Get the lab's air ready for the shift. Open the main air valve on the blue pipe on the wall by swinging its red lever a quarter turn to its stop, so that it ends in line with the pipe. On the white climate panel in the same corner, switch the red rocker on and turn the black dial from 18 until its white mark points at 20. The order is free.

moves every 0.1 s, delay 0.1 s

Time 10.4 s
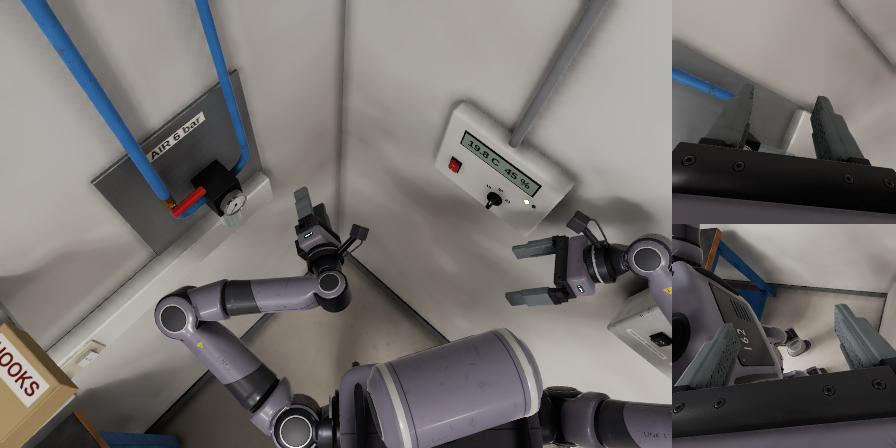C567 R583722321425566506531527591094e655699254 L486736364472522594543590492058e430736303

L459483480500487514500e488477467
L459482479500487514500e489480466
L460482478500487514500e490486468
L461482478499487514500e491492470
L463482479499487513500e491498475
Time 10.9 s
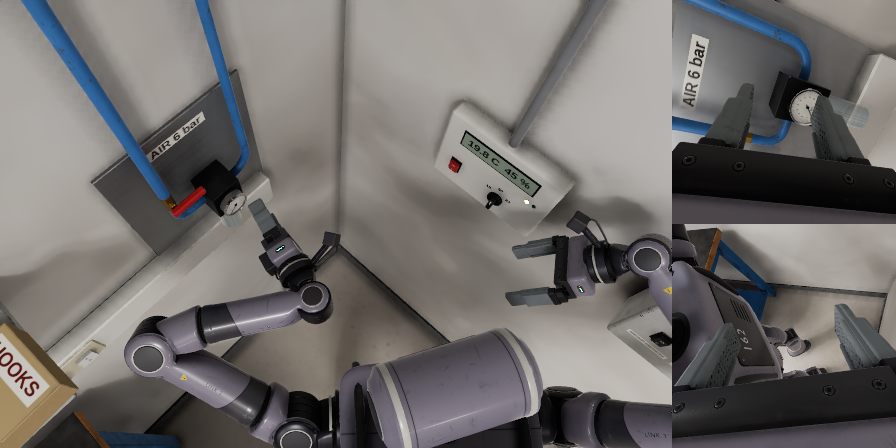C567 R583722321425566506531527591094e655699254 L464726352446510584518598499058e424728285

L466484480500488512500
L474488484500491510500
L483492490500494506500
L492495495500496503500
hold
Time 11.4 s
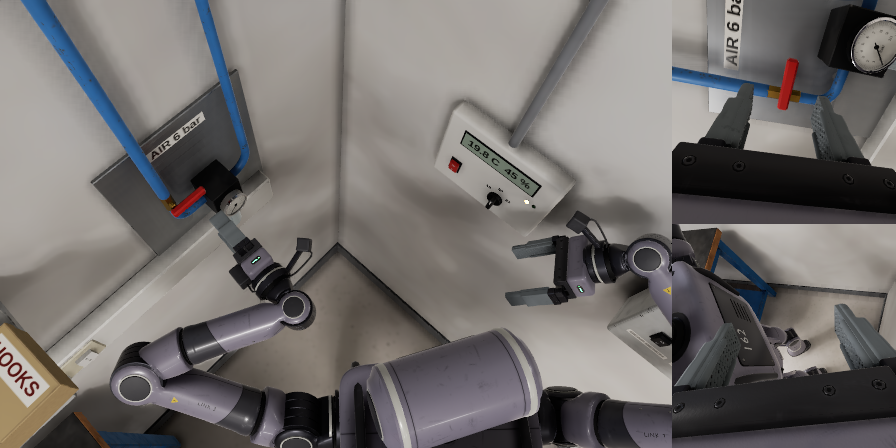C567 R583722321425566506531527591094e654699254 L450719344433501574501600500058e420730279

L500500500
hold
L498501502500500500482
L493503510
L487506520
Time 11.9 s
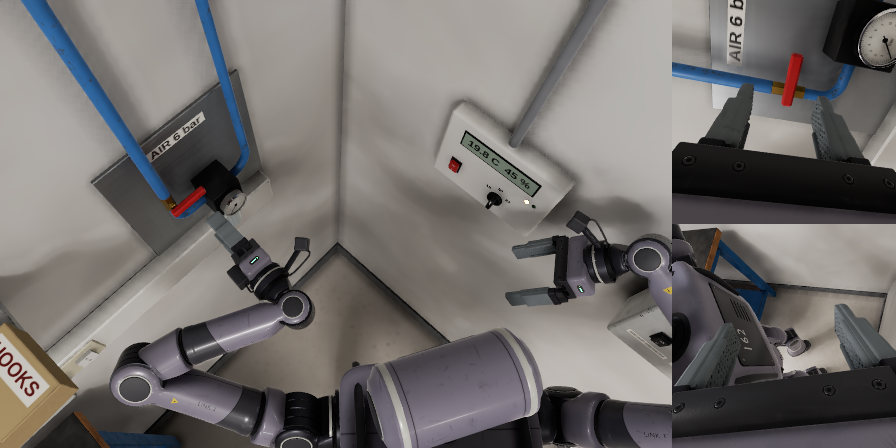C567 R583722321425566506531527591094e654699254 L449719344431500573500600500058e420730279

L480507527499501501500
L477506530
L478504526
L483502520500500500500
L489501513
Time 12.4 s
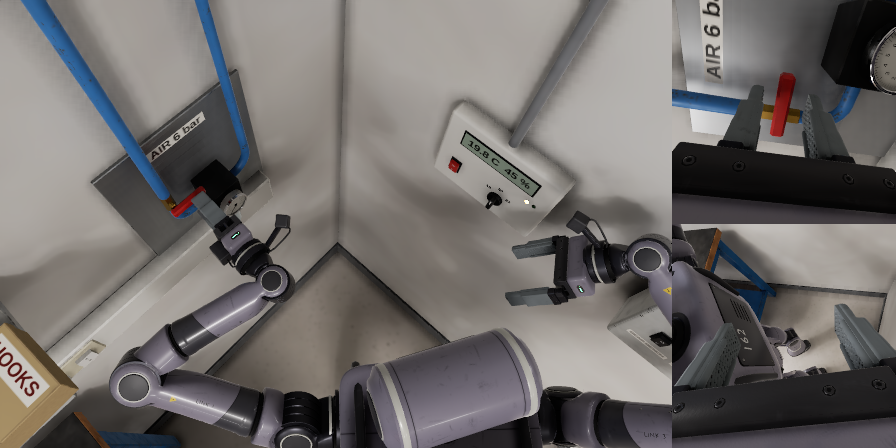C567 R583722321425566506531527591094e654699254 L439722357432500573499600499040e418737278

L494500507500500500460
L497500503
L498501502
hold
hold
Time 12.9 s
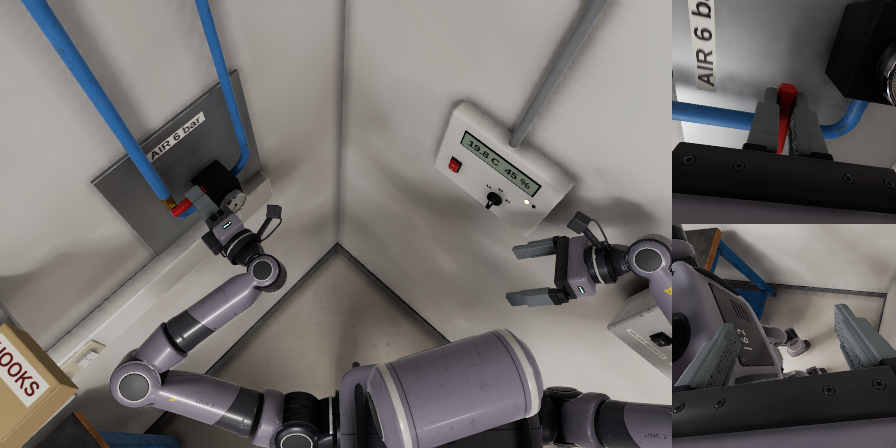C567 R584722321425566506531527591094e654699254 L436722361432500573499600499016e417738278

L498498502504500496500
L498496502508500492500
L498495502511500490500e500498499
L497494501513500488500
L497493501514500487500
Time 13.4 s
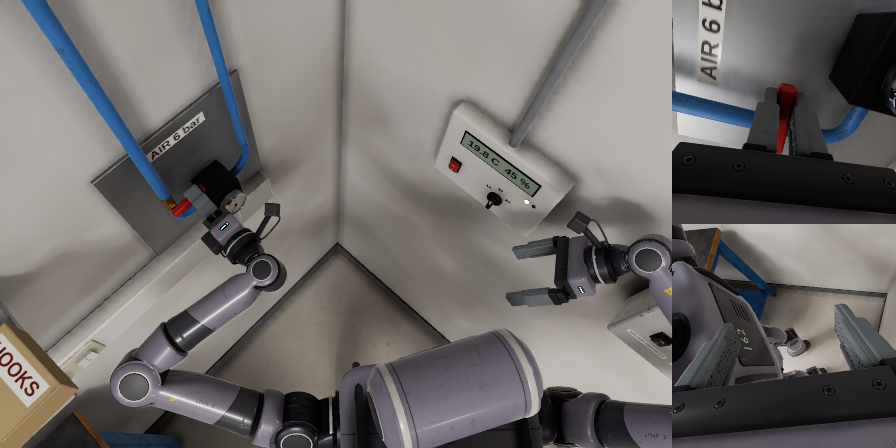C567 R583722321425566506531527591094e654699254 L436721361431499573509599509016e417738278

L497493501514500487500
L496493500514500487500
L496493500515500487500
L496493500515500487500
L495494499514500487500
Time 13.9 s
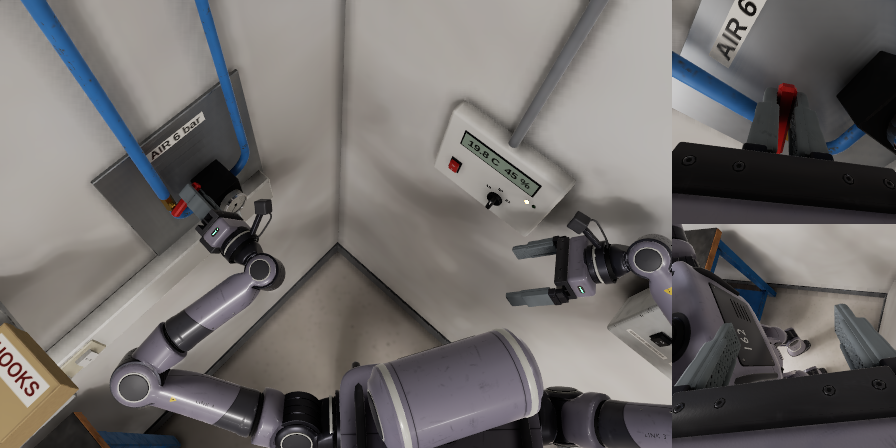C567 R584722321425566506531527591094e654699254 L435717360431498572532589533016e417738279

L495494499514500488500
L495494499514500488500
L494494498515500487500
L494494498515500487500
L494495498515500487500
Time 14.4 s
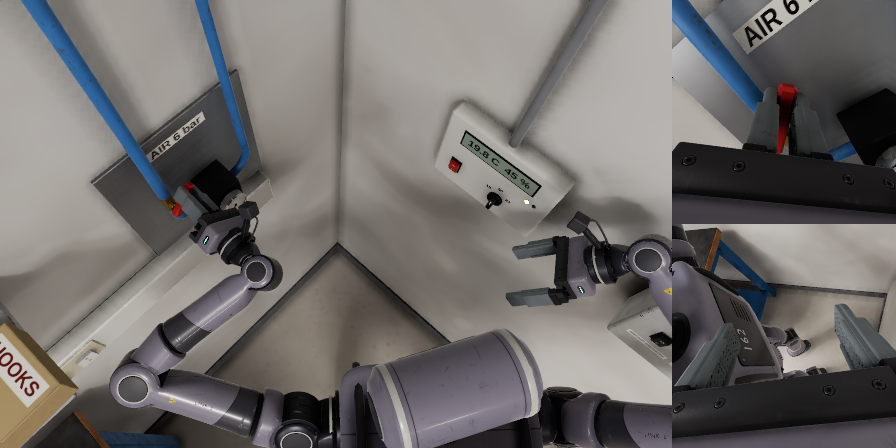C567 R583722321425566506531527591094e654699254 L433714359430496571551568553016e417739278

L493495497515500487500
L493496497515500488500
L493496497514500488500e498501495
L493497497515500487500
L493497496515500487500
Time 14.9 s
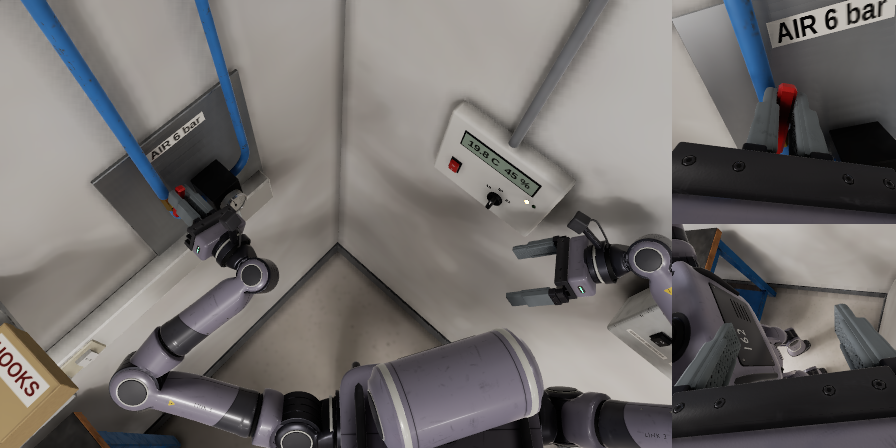C567 R583722321425566506531527591094e655699254 L431712356429494570564535568016e416741277

L493498497514500487500
L493498496514500488500
L493498497513500489500
L494499498510500491500
L495499499507500494500
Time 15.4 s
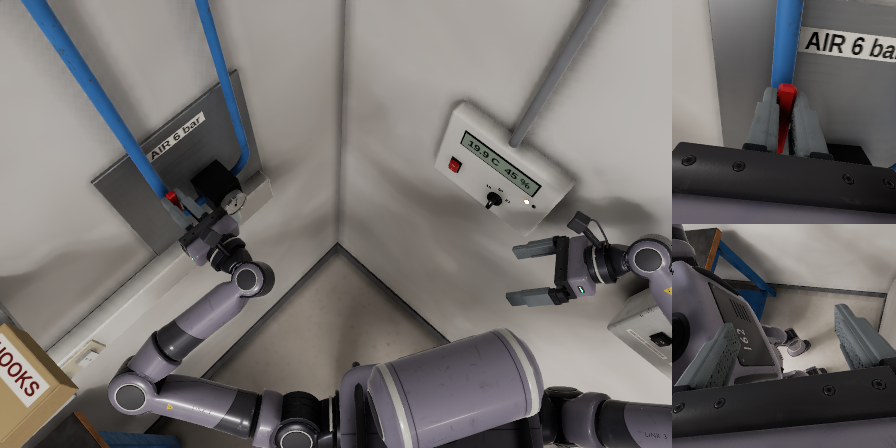C567 R584722321425566506531527591094e655699254 L429711354428494569569506572016e415742276

L496499500505500497524
L497499500503499498500
L498499500501499499500
hold
hold
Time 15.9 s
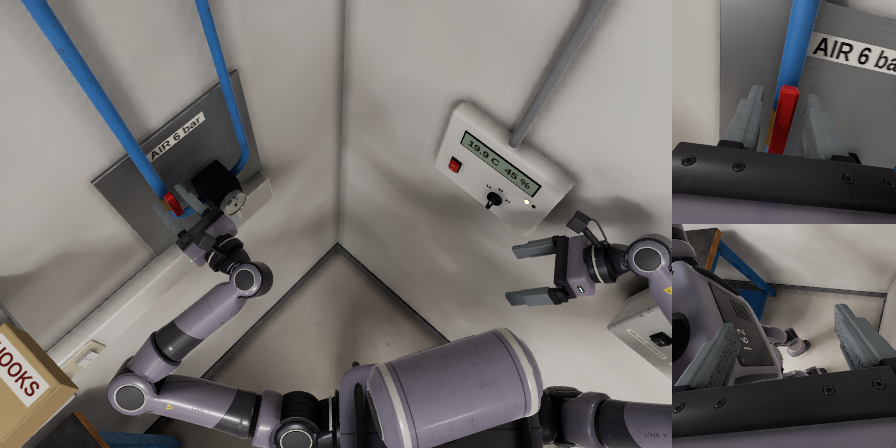C567 R583722321425566506531527591094e655699254 L428711353427494568568499573040e415743275

hold
hold
L504501495
L511501489
L520501482
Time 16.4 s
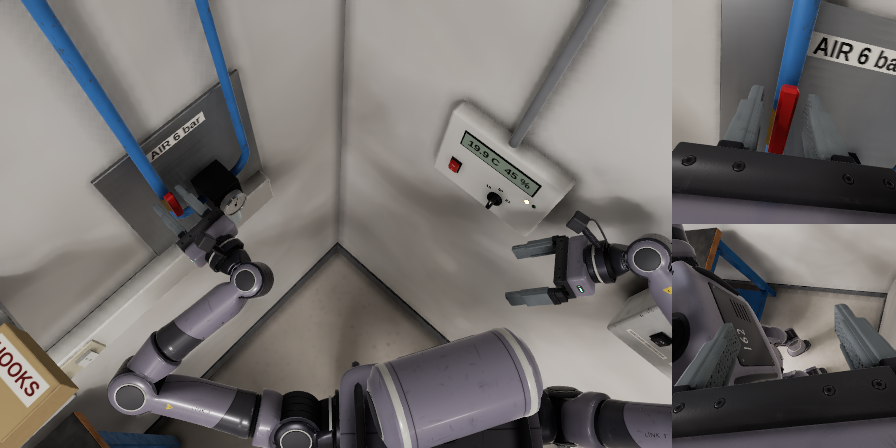C567 R583722321425566506531527591094e655699254 L429711353427494568568499573040e415743275

L526502477500500500540
L522502479500500500540
L516501485500500500540
L513500489500500500540e503486497
L513501489500500500534e505476488
